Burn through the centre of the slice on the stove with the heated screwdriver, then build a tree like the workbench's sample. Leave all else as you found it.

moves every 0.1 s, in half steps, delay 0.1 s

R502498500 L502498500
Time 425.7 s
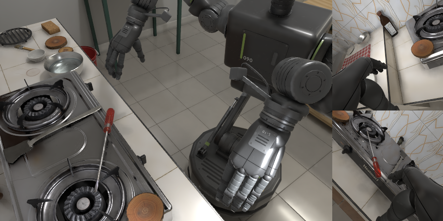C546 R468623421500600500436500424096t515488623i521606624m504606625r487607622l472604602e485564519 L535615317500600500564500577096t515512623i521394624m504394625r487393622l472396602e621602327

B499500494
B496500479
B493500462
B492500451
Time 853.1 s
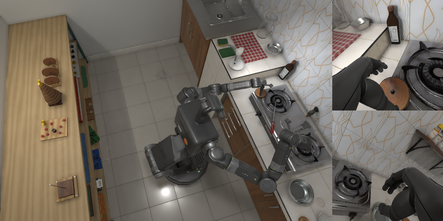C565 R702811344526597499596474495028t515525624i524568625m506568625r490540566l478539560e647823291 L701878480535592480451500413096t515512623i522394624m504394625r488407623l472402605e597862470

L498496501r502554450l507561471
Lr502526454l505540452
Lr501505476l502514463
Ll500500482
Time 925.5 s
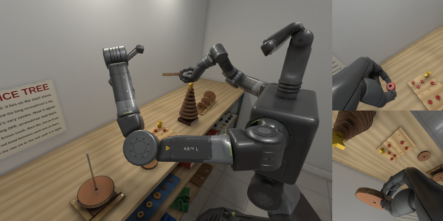C527 R519568482412509547497597475008t515535625i524557625m505558625r490543556l478542551e605579507 L459572426532591525562500421007t516469625i516437625m507456568r490459561l478460555e482583344

R456494449534484499500
R461496453530486498500
R468496459526488498500
R479496474517490500500 Lt499496499
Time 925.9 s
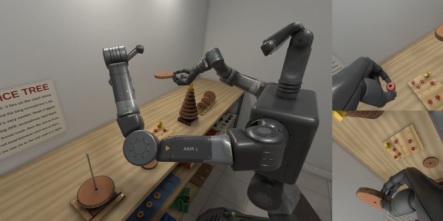C527 R510567473408502540500600495008t515535625i524557625m505558625r490543556l478542551e597576504 L459572426532591525562500421007t516469625i516437625m507456568r490459561l478460555e482583344

R493496489
R503498499
hold
hold
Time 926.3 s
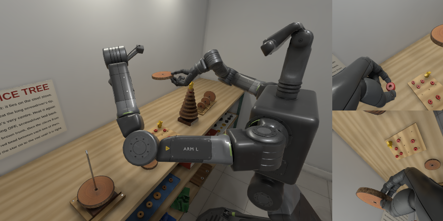C527 R508567470407500537500600500008t515535625i524557625m505558625r490543556l478542551e594575502 L459572426532591525562500421007t515469625i516437625m507456568r490459561l478460555e482583344

hold
hold
R506498502 L504496501
hold
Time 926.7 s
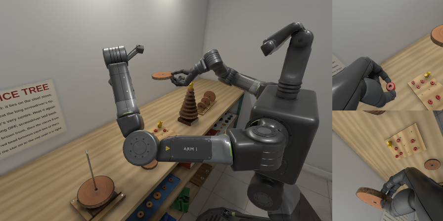C527 R508567470407500537500600500008t515535625i524557625m505558625r490543556l478542551e594575502 L459572426532591525562500421007t515469625i516437625m507456568r490459561l478460555e482583344

R504498501502500501500
hold
R503498499
Ri496486494m500492496 B500501500
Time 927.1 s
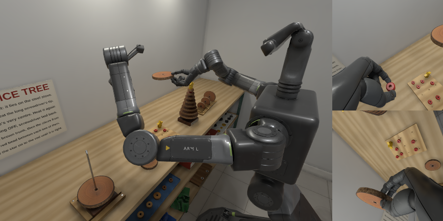C527 R508567471407500537500600500008t515535625i524557625m505558625r490543556l478542551e594575502 L459572427532591525562500421007t515469625i516437625m507456568r490459561l478460555e482582344

Lt501496499i500504499 B499505500
B498513500
B496522500
B493531500
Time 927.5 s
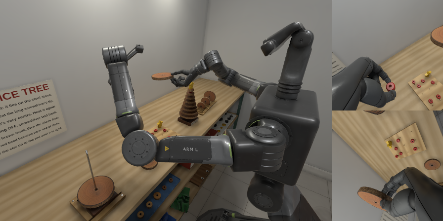C527 R507567469407500537500600500008t515534625i522557625m506557624r490543556l478542551e593575500 L458572425532591525562500421007t516469625i515437625m507456568r490459561l478460555e481582342

B491540500
L501498492 B490547499
B490553499
B489558500
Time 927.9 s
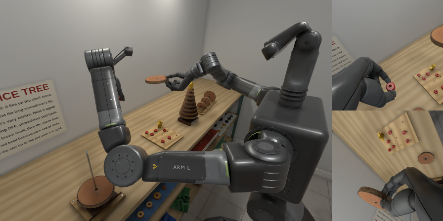C527 R500567451407500537500600500008t515534625i522557625m506557624r490543556l478542551e586575485 L450572407532591525562500421007t516469625i515437625m507456568r490459561l478460555e475582327

B487562500
B486564499
B486565499
B487565500
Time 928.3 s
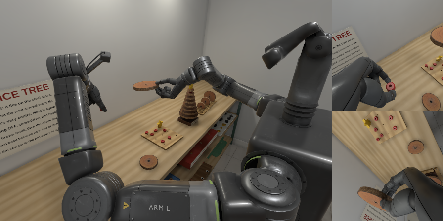C527 R488567427407500537500600500008t515534625i522557625m506557624r490543556l478542551e575575462 L439572383532591525562500421007t516469625i515437625m507456568r490459561l478460555e463582304

B487563500
B488560499
B489556499
B490550500
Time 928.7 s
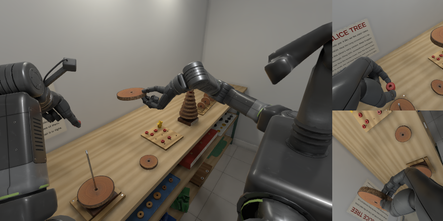C527 R475567400407500537500600501008t515534625i522557625m506557624r490543556l478542551e561575431 L425572356532591525562500421007t516469625i515437625m507456568r490459561l478460555e449582274

Rm500494497 B491544500
B492536500
B494528500
B496519500
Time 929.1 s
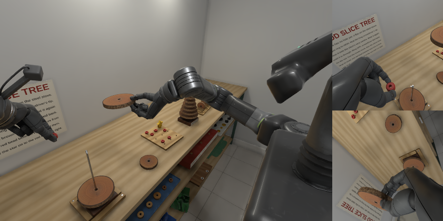C527 R469567386407500537500600501008t515535625i522557625m506557624r490543556l478542551e556575419 L419572342532591525562500421007t516469625i515437625m507456568r490459561l478460555e443582262

B498510499
hold
hold
hold
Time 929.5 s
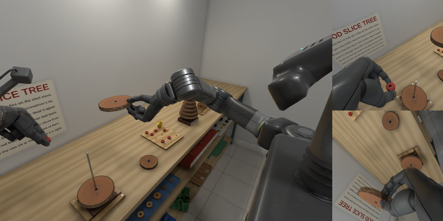C527 R468567383407500538500600500008t515535625i522557625m506557624r490543556l478542551e554575414 L418572339532591525561500421007t516469625i515437625m507456568r490459561l478460555e441582257

hold
hold
hold
hold
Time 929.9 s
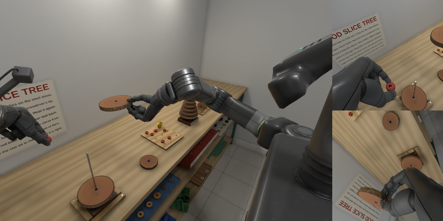C527 R467567383407500537500600501008t515535625i522557625m506558624r490543556l478542551e553575414 L418572339532591525561500421007t516469625i515437625m507456568r490459561l478460555e441582257

hold
L505500504
Rt503521492m500494498 L511510512
L517524523
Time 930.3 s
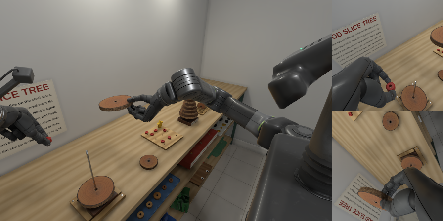C527 R468567383407500538500600500008t515535625i522557625m506558624r490543556l478542551e553575414 L418573340532591525561500421007t516469625i515437625m507456568r490459561l478460555e441583257

L525540536
L531548545503500499500
L532550547
L531548545t500496499
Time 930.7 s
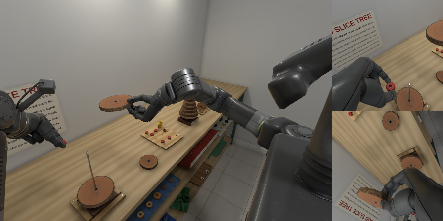C527 R468567383407500538500600500008t514535624i522557625m506558625r490543556l478542551e553575414 L423581348533591526561500421007t516469625i515437625m507456568r490459561l478460555e442588259

L529542540
L524532529503500499500
L514516515
hold
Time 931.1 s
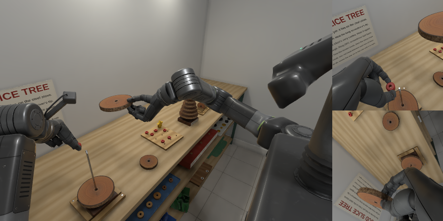C527 R468567383407500538500600500008t514535624i522557625m506558625r490543556l478542551e553575414 L428590355533590527562501421007t515469625i515437625m507456568r490459561l478460555e443594263

L503498499
hold
L502498501
L507502505
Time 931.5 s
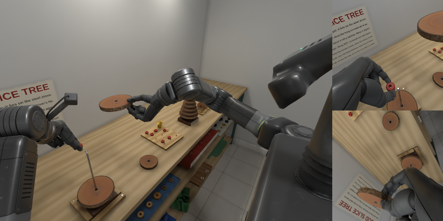C527 R468567383407500537500600500008t514535624i522557625m506558625r490543556l478542551e553575414 L428590355533590527562501421007t515469625i515437625m507456568r490459561l478460555e443595263

L514506509
L518508510498500499500
L516508510
L511508506
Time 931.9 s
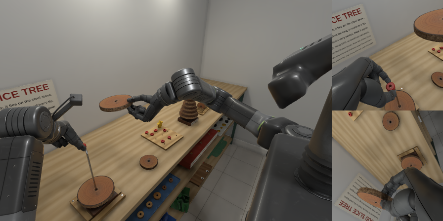C527 R468567383407500538500600500008t514535624i522557625m506558625r490543556l478542551e553575414 L431592357534590526561500421007t515469625i515437625m507456568r490459561l478460555e443595264

L508510503
L506510502
L503510499
L503512499
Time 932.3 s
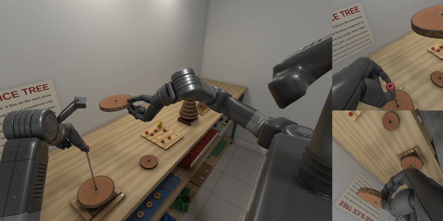C527 R468567383407500538500600500008t514535624i522557625m506558625r490543556l478542551e553575414 L432595358534590526561500421007t515469625i515437625m507456568r490459561l478460555e444597264

L503516499
L503524499
L501534498
L501550498
